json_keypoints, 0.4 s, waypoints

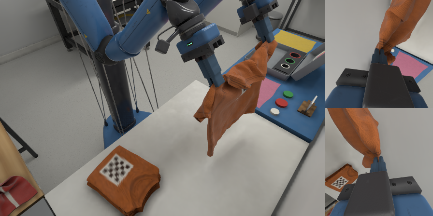R 601 -113 428, 67 0 -74, 74 -1 67, 4. L 603 167 429, 67 0 -74, -74 0 -67, 3. Base. Camera 761 -463 738, -47 47 -75, 72 70 0
{"right": {"points": [520.9, -112.6, 517.6, 592.2, -113.0, 420.4, 609.8, -113.2, 436.1]}, "left": {"points": [522.7, 167.4, 518.1, 594.2, 167.0, 421.1, 611.5, 166.9, 436.6]}, "base": [0.0, 0.0, 0.000]}

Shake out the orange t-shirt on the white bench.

{"right": {"points": [535.9, -116.3, 503.3, 606.4, -116.7, 405.3, 625.6, -116.9, 422.6]}, "left": {"points": [537.6, 170.8, 503.7, 610.5, 170.4, 407.8, 625.4, 170.3, 421.2]}, "base": [0.0, 0.1, 0.000]}
